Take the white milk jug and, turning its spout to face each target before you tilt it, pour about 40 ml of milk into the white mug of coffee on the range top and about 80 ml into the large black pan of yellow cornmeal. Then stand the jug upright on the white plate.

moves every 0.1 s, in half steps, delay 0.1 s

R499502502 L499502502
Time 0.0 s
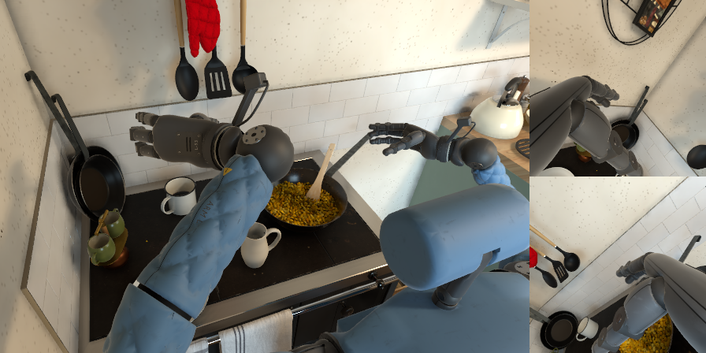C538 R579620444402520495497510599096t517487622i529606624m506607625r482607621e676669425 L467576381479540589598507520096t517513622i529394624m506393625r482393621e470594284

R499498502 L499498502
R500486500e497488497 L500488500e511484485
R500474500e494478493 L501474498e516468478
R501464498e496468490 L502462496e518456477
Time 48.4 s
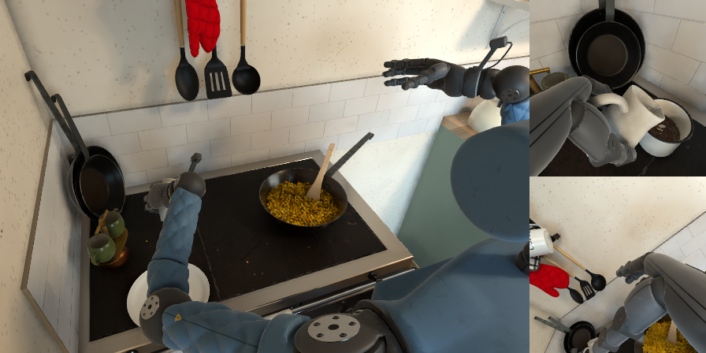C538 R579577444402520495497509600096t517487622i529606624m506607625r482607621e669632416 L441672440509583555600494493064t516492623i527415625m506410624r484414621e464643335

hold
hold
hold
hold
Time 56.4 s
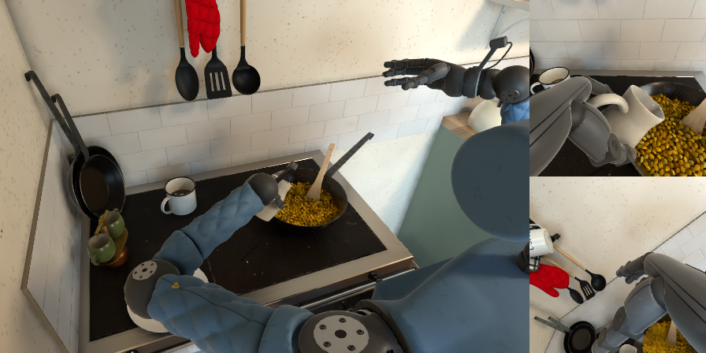C538 R579577444402520495497509600096t517487622i529606624m506607625r482607621e670632416 L511664436542585530566494425064t517492624i527415625m506410624r484414621e460628340

L498502504494500508500
hold
L499500502500500500500
hold
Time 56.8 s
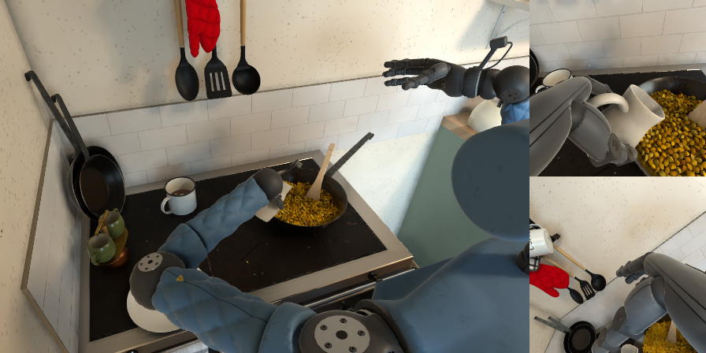C538 R579577444402520495497509600096t517487622i529606624m506607625r482607621e670632416 L511665436539588528566495425064t517493624i527415625m506410624r484414621e461627342

hold
hold
hold
hold
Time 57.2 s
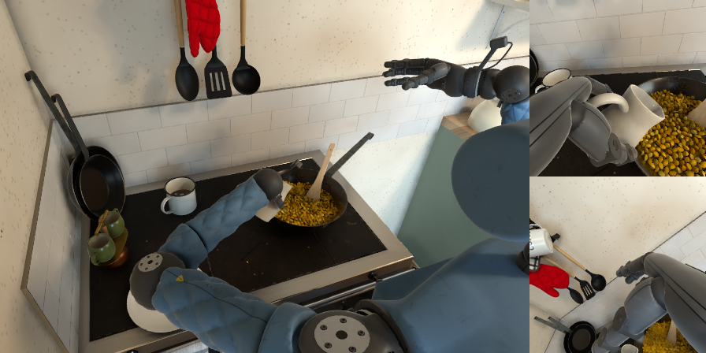C538 R579577444402520495497509600096t517487622i529606624m506607625r482607621e670632416 L511665436539587528566495425064t517493624i527415625m506410624r484414621e461627342

Lt503459491
hold
hold
hold
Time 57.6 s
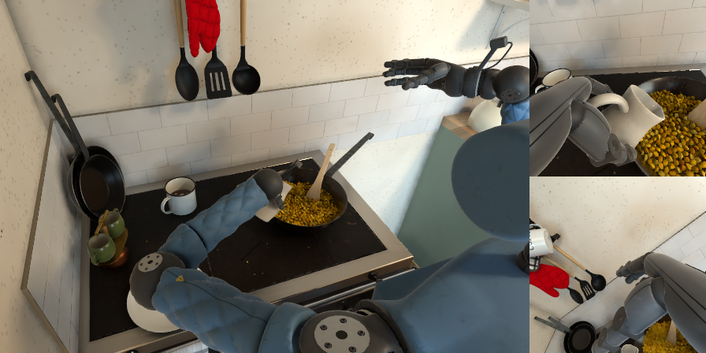C538 R579577444402520495497509600096t517487622i529606624m506607625r482607621e670632416 L511665436539587528566495425064t516493624i527415625m506410624r484414621e461627342

hold
hold
hold
hold
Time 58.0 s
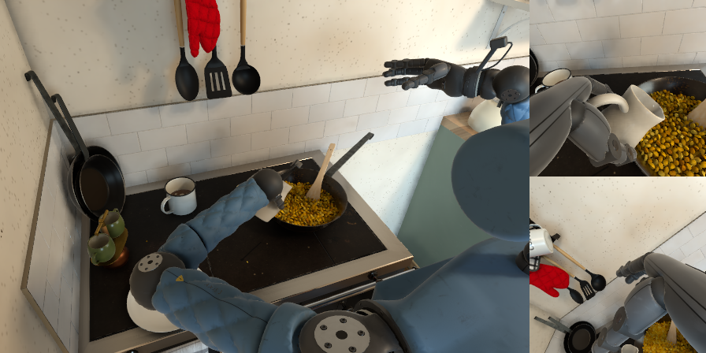C538 R579577444402520495497509600096t517487622i529606624m506607625r482607621e670632416 L511665436539587528566495425064t516493624i527415625m506410624r484414621e461627342

hold
hold
hold
hold
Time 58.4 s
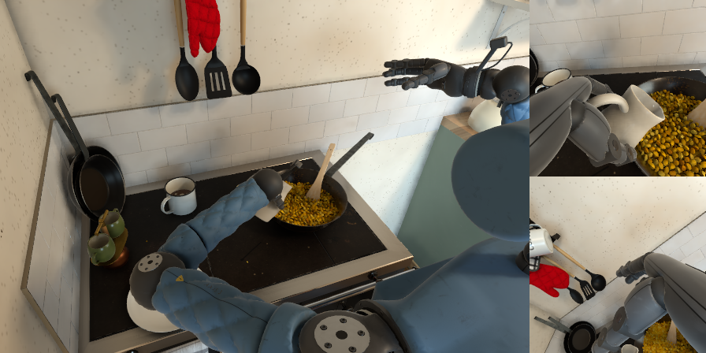C538 R579577444402520495497509600096t517487622i529606624m506607625r482607621e670632416 L511665436539587528566495425064t516493624i527415625m506410624r484414621e461627342

hold
hold
hold
hold
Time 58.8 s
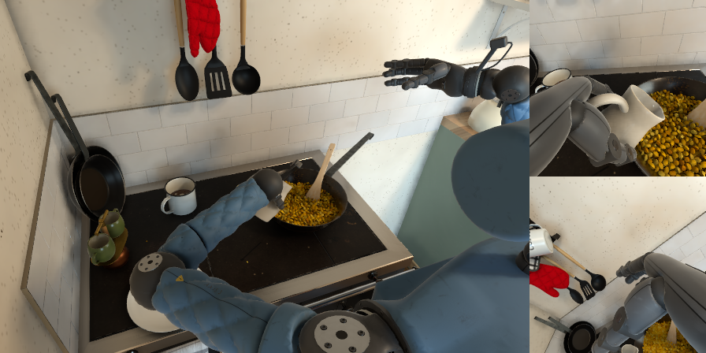C538 R579577444402520495497509600096t517487622i529606624m506607625r482607621e670632416 L511665436539587528566495425064t516493624i527415625m506410624r484414621e461627342

hold
hold
hold
hold
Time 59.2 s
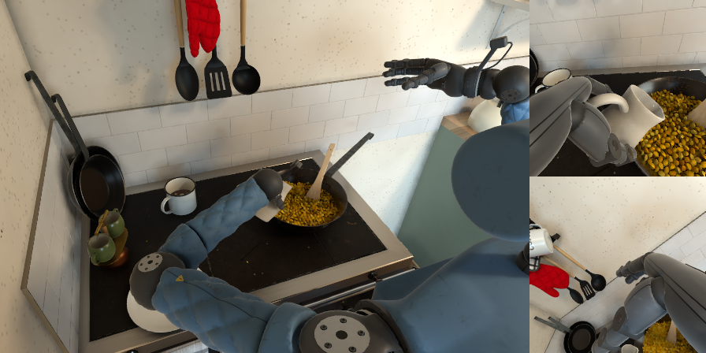C538 R579577444402520495497509600096t517487622i529606624m506607625r482607621e670632416 L511665436539587528566495425064t516493624i527415625m506410624r484414621e461627342

hold
hold
hold
hold
